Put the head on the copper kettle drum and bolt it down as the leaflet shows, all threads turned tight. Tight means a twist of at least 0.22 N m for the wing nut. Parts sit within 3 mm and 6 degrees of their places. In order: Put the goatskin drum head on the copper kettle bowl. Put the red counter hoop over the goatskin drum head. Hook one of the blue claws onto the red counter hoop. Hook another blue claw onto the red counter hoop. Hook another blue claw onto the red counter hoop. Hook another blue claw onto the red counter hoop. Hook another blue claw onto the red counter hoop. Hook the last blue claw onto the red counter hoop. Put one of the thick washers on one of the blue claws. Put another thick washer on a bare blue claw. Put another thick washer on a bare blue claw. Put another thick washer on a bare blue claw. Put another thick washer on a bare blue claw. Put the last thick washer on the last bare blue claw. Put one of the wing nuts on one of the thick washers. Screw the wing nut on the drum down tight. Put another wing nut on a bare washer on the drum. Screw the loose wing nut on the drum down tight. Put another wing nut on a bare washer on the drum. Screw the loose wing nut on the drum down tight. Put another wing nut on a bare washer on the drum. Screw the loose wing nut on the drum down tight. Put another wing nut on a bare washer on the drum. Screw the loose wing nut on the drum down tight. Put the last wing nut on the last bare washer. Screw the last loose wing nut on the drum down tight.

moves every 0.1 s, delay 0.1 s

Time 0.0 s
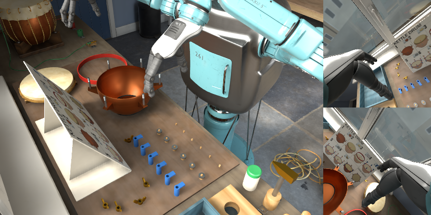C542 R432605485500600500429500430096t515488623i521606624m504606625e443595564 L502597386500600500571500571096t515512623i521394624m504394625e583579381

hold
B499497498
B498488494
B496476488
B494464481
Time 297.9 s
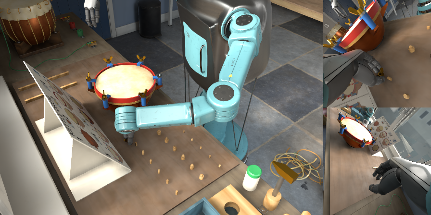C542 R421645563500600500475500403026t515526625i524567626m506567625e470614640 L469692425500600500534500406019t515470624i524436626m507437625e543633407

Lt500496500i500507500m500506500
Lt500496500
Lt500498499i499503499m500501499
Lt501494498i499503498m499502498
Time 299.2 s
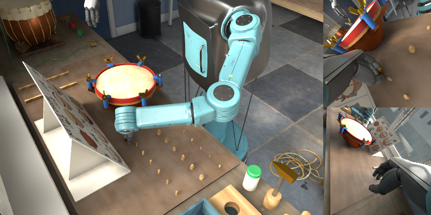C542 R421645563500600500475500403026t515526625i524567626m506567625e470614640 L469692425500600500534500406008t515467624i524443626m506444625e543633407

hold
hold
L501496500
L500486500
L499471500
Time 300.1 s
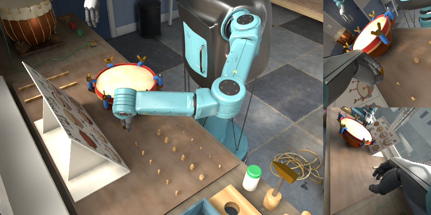C542 R421645563500600500475500403026t515526625i524567626m506567625e470614640 L469673426500600500536500407008t515466624i524443626m506444625e544627405

L504440513500497500500e503476496
L508446521501496500500e504481497
L513456533501496500500e510483496
L519471543500497500500
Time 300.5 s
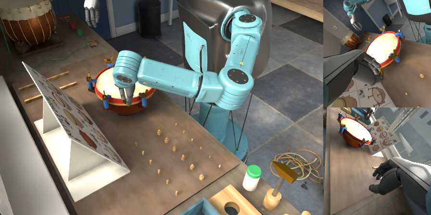C542 R421645563500600500475500403026t515526625i524567626m506567625e469614640 L471649433500600500540500409008t515466624i524443626m506444625e546617403

L524489551500497499500
L527500554501496499500
L530505555501496500500
L529506552501497500500
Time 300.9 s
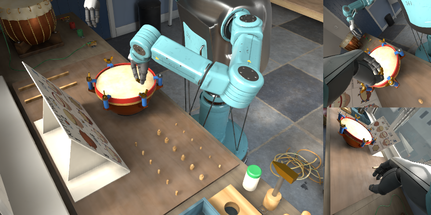C542 R421645563500600500475500403026t515526625i524567626m506567625e469614640 L482644454500600499545499411008t515466624i524443626m506444625e551614401

L527506548501498500500
L524507541501498500500e500496500
L520508534e497497501
L515510525501499500500
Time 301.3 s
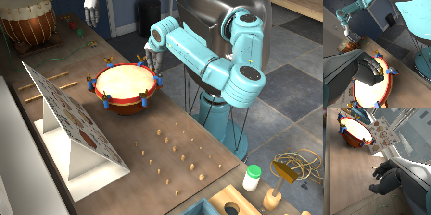C542 R421645563500600500475500403026t515526625i524567626m506567625e469614640 L494647472500600499548499412008t515466624i524443626m506444625e552613401

L508514515
L503512506
L501506502
hold
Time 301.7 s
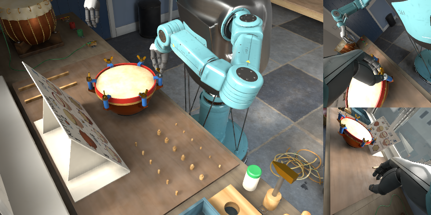C542 R421645563500600500475500403026t515526625i524567626m506567625e470613640 L497651478500600500549500413008t515466624i524443626m506444625e551615401

hold
hold
L500503497502500501500
L500505496504500502500
L500505497
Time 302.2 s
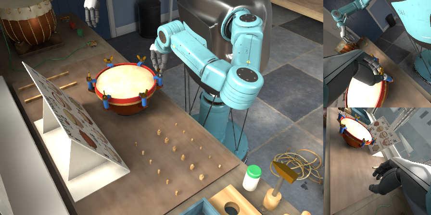C542 R421645563500600500475500403026t515526625i524567626m506567625e470613640 L497652478499600501549501413008t515466624i524443626m506444625e552615401

L500504499
L500504500
L500504500
L500504500
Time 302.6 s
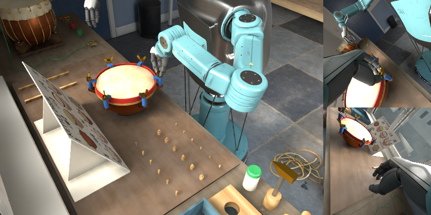C542 R421645563500600500475500403026t515526625i524567626m506567625e470613640 L497654477498600503549504413008t515466624i524443626m506444625e554617400

L500504500500502500500
L499503499500516500500
L499501499500531500500
L499501500500539500500
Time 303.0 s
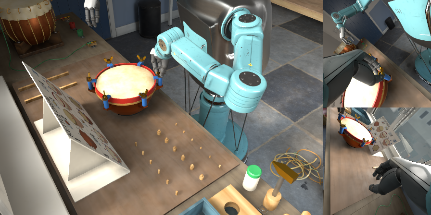C542 R421645563500600500475500403026t515526625i524567626m506567625e470613640 L497655477498600504541504409008t515466624i524442626m506444625e553618401

L500501500500541500500t499494499i499507498m500502499
L500501500500541500500e464504513
L500501500500539500500
L499501499499525500500
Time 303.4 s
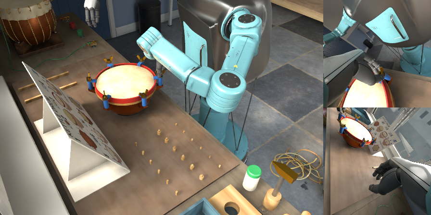C542 R421645563500600500475500403026t515526625i524567626m506567625e469614640 L497655477501600504484504401008t515466624i524443626m506444625e540621405

hold
L500501499
L500501499500500500500
hold
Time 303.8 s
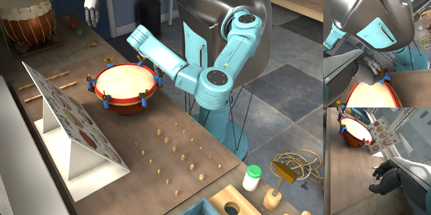C542 R421645563500600500475500403026t515526625i524567626m506567625e469614640 L497655477502600504463504407008t515466624i525443626m507444625e535622408

hold
Lt500497499i499503499m500501499
Lt500501500i500501500m500501500
Li500499500m500499500
Lt500502500i500498500m500498500
Lt500502500i500498500m500497500
Lt500503500i500497500m500497500
Lt500508500i499491499m500489500
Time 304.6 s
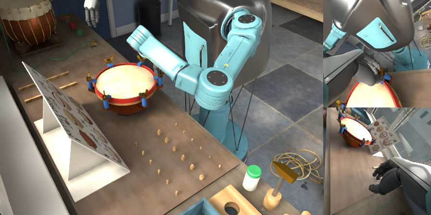C542 R421645563500600500475500403026t515526625i524567626m506567625e469614640 L497656477502600504463504407013t515468624i525440627m507441625e535622408

Lt500513500i499487499m500486500
Lt500510500
Lt500505500
Li500498500
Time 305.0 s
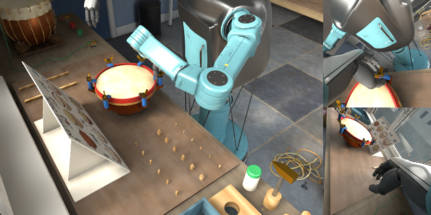C542 R421645563500600500475500403026t515526625i524567626m506567625e469614640 L497656477502600504463504407037t515479624i524428626m507428625e535622408

hold
L502499503499500500500
L506498508497500501500
L505498510496500502500
L497499509
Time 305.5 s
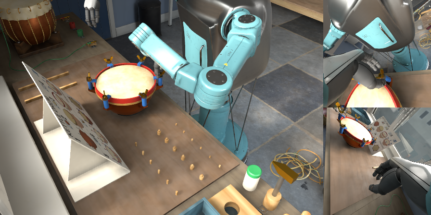C542 R421645563500600500475500403026t515526625i524567626m506567625e469614640 L498655479501600501463501407038t515480624i524427626m507427626e534621408

L491499509
L491500511
L495500513500499500500
L499500514t499498500
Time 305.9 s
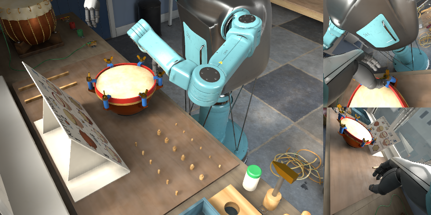C542 R421645563500600500475500403026t515526625i524567626m506567625e469614640 L495655483500600500463500407040t516482625i524427626m507427626e530621410

L503500514t499496500
L507500512e497497502
L511500509t500494500
L514500506t501494499
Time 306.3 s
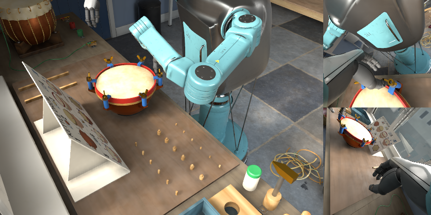C542 R421645563500600500475500403026t515526625i524567626m506567625e469614640 L497655488500600500464499407040t514482625i524427626m507427626e527620412

L514500501
L513500497500499500500t502495499
L512500493
L510500490t503498500
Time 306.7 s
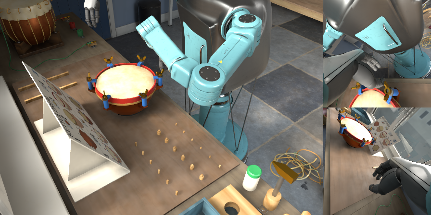C542 R421645563500600500475500403026t515526625i524567626m506567625e469614640 L503655488500600500464500407035t513477624i524427626m507427626e530620411

L506501487t503501501
L501501485t503503501
L497500486500499499500t503504501
L492500487t502505501
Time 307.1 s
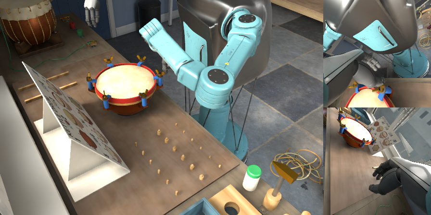C542 R421645563500600500475500403026t515526625i524567626m506567625e470614640 L504655483500600500464500407033t515474624i524427626m507427626e535620408

L489501490t501506501
L487501494t500507501
L486500499t498506500
L486500503t497505500
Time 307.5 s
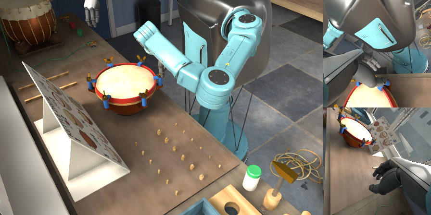C542 R421645563500600500475500403026t515526625i524567626m506567625e470614640 L500655480501600500465500406037t519478625i524427626m507427626e535621407

L487500507500499501500
L489500511t496503500e489496506
L494500513t495501500
L498500514t495499499
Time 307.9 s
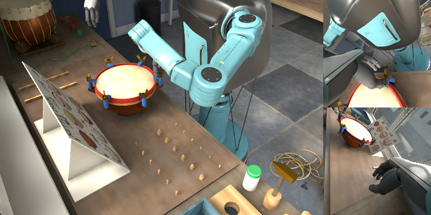C542 R421645563500600500475500403026t515526625i524567626m506567625e470613640 L495655483500600500466500406043t518484625i524427626m507427626e531620410

L502500514t495496499
L507500513t496494499
L511500510t498493499
L513500506500499500500t501492499
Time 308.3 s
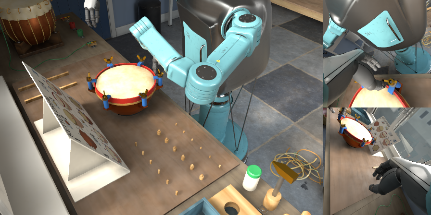C542 R421645563500600500475500403026t515526625i524567626m506567625e470613640 L497655488500600500466499406043t511484624i524427626m507427626e528620412

L514500502
L514500498t504494500
L512500494t504495500
L510500490t505496500
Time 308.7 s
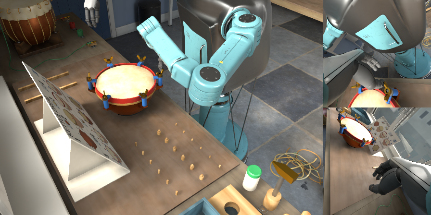C542 R421645563500600500475500403026t515526625i524567626m506567625e470613640 L502655488500600499467499406036t511478624i524427626m507427626e530620410

L506501488
L502501486t505501501
L498501486500499499500t504503501
L494501486t504505502
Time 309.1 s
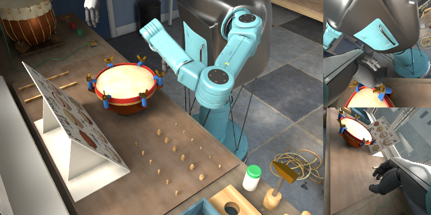C542 R421645563500600500475500403026t515526625i524567626m506567625e470613640 L504655483500600499467499406032t515473623i524427626m507427626e535620408

L490500490t502506501
L487500493t500507501
L486500498t498506500
L486500502500499501500t497506500e491497504
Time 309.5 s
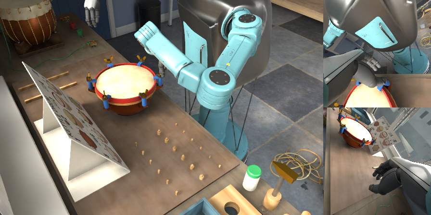C542 R421645563500600500475500403026t515526625i524567626m506567625e470613640 L500655480501600500468500405036t519477625i524427626m507427626e536621407

L487500506t496504500e489496505
L489500510t495503500
L492500513
L497500514t494499500
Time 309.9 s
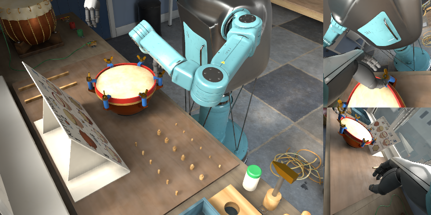C542 R421645563500600500475500403026t515526625i524567626m506567625e469614640 L495655482500600499469499405042t518484625i524427626m507427626e532620409

L502500514t495497500
L506500513t496495500
L509500511t498493499
L512500508500499499500t500492499
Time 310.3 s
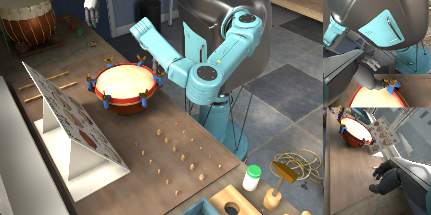C542 R421645563500600500475500403026t515526625i524567626m506567625e469614640 L496655488499600499468499405043t512485625i524427626m507427626e528620412

L514500503t502493499
L514500499t503494499
L513500495t504495500
L511500491t505496500
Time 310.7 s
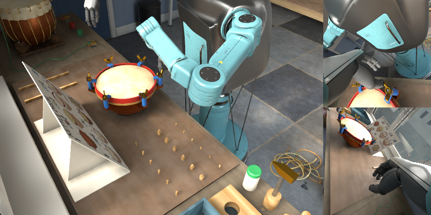C542 R421645563500600500475500403026t515526625i524567626m506567625e469614640 L502655489500600499469500405037t511478624i524427626m507427626e530620410

L508500488500499500500t505498500
L503501486t505500500
L498501486t504503501
L494501486t503505501
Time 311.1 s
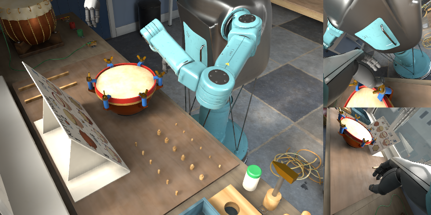C542 R421645563500600500475500403026t515526625i524567626m506567625e470614640 L504655484500600499470500405032t515473623i524427626m507427626e535621407

L491501489t502506501e503497498
L488501492t501507501
L486500497t499507501
L485500501500499500500t497506501
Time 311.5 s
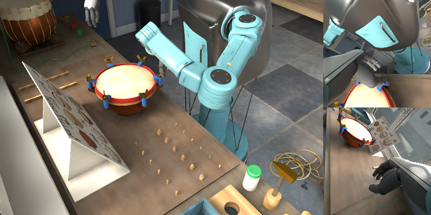C542 R421645563500600500475500403026t515526625i524567626m506567625e470614640 L500656480500600500470500405036t519477624i524427626m507427626e537620407

L487500506t496505500
L490500509t495504500
L495498504t494502500
L501495490t493499500
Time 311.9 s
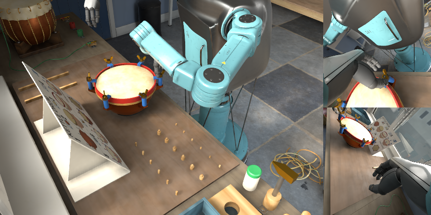C542 R421645563500600500475500403026t515526625i524567626m506567625e470614640 L496656482501600499471500404042t520484625i524427626m507427626e532620409

L504495485t493497499
L503497490t497496499
Lt501497500
L500500500500500500500t502498500
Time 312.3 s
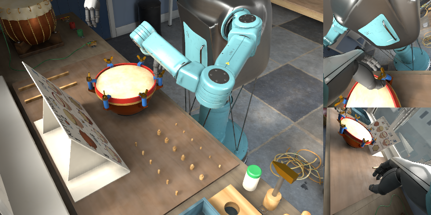C542 R421645563500600500475500403026t515526625i524567626m506567625e469614640 L496654478500600500471500404039t513481624i524427626m507427626e535620408

Lt502499500
Lt501493500i497507500m497507500
Lt501490500m497509500
Li498508500m498509500
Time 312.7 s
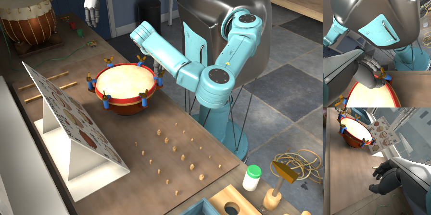C542 R421645563500600500475500403026t515526625i524567626m506567625e469614640 L497654478500600500471500404032t515477624i522430626m505430626e535620407

Li500505500
Li500503500
hold
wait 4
L500501500500516500500
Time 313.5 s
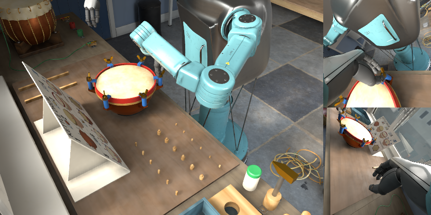C542 R421645563500600500475500403026t515526625i524567626m506567625e470614640 L497654478500600500471500404018t515470624i521436626m504437626e535620407

L500502501500533500500e474501514
L500502502500540500500
L500501501500540500500t499500500
L501501500500540500500t496499500i500501499e472499521
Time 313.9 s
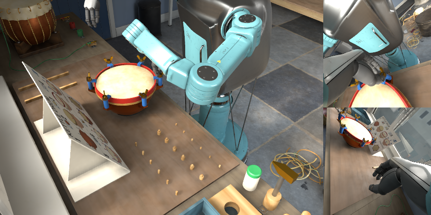C542 R421645563500600500475500403026t515526625i524567626m506567625e469614640 L497654478500600500438500422019t517470625i521436626m504437626e527620413

L501501501500539500500t494498500i500502499e475487519
L500501501500533500500t492498499i500503499e481477515
L500501500500526500500t491497498i501504499e486475512
L501501500500522500500t490496497i501505499e489475511
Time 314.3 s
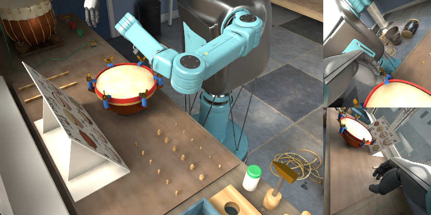C542 R421645563500600500475500403026t515526625i524567626m506567625e469614640 L497655478500600500406500465019t517470625i521436625m504437626e517616420

L500500501499522500500e490477511
L500500501500522500500t500499500i500501500e491476512
L500500501500522501500t500499501e493475512
L501500501500522501500t498498501i500503500e494474513
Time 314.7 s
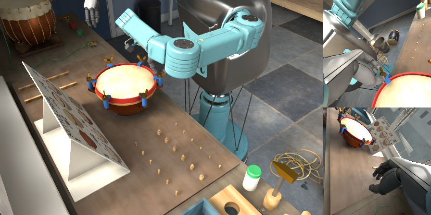C542 R421645563500600500475500403026t515526625i524567626m506567625e469614640 L497655478501600500400501496020t516470624i521436625m504437626e513606425

L501501500500522500500t494497501i500504500e495474513
L500501499500522500500t488496499i501506499e496475513
L500501499500520500500t483494497i502508498e496482512
L500501499500513500500
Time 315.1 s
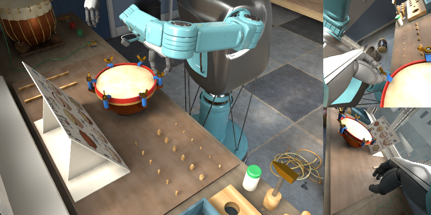C542 R421645563500600500475500403026t515526625i524567626m506567625e469614640 L497654478500600500404500527020t521471626i520435626m504437626e511595431

L500501500500506500500
L500501500t495498498i500502499
Lt493497497i500503498
Lt490495496
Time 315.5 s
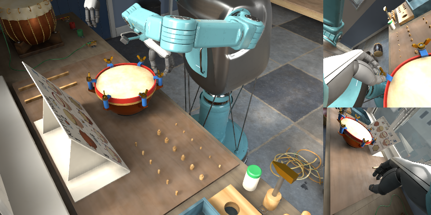C542 R421645563500600500475500403026t515526625i524567626m506567625e469614640 L498654478500600500407500537020t518471625i521435626m504437626e510593432

L499501500500489500500t495498499i501502500
L499500500500466500500t500500501i501500501e510501487
L499494501500462500500t501502502i500499501m500499500
L500483500500479500500t502503501i500498500m500498500
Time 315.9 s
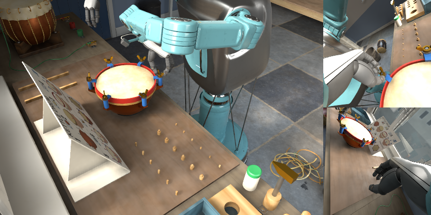C542 R421645563500600500475500403026t515526625i524567626m506567625e469614640 L497655478500600500401500516020t517470624i521435626m504437626e512593430

L504471501500491500500t500506500i501494500m501493500
L512461502500491500500t498510500i502489500m501488500e515478493
L524459503500486500500t498513500i502487500m502486500e525474488
L537465505500481500500t498509500e533477482
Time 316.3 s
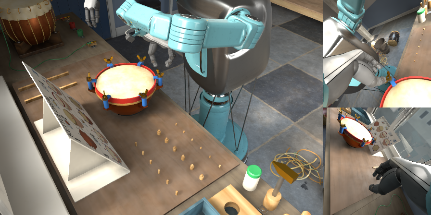C542 R421645563500600500475500403026t515526625i524567626m506567625e470614640 L499644478500600500400500491032t517477625i522429626m505430626e517588426

L543474506500480500500e536483480
L540481505500483499500e534487482
L532490504501488499500
L523501503501493499500
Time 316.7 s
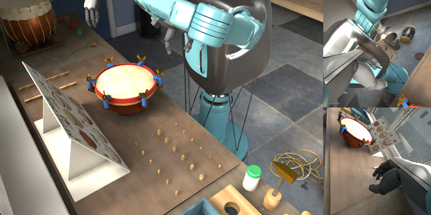C542 R421645563500600500475500403026t515526625i524567626m506567625e470614640 L515631480499600499406499465050t516485625i523420626m506420626e531579419

L513505502500496499500
L505504501
hold
hold
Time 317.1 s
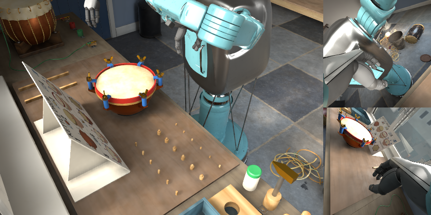C542 R421645563500600500475500403026t515526625i524567626m506567625e469614640 L522632481500600499409500458050t516485625i523420626m506420626e536580416

hold
hold
hold
hold
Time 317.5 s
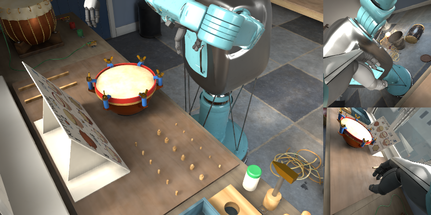C542 R421645563500600500475500403026t515526625i524567626m506567625e470614640 L522632481500600500409500459050t516485625i523420626m506420626e535580416

hold
hold
hold
hold
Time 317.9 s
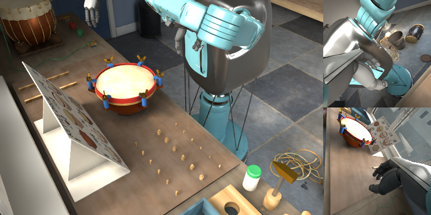C542 R421645563500600500475500403026t515526625i524567626m506567625e470614640 L522632481500600500409500459050t516485625i523420626m506420626e535580416

done
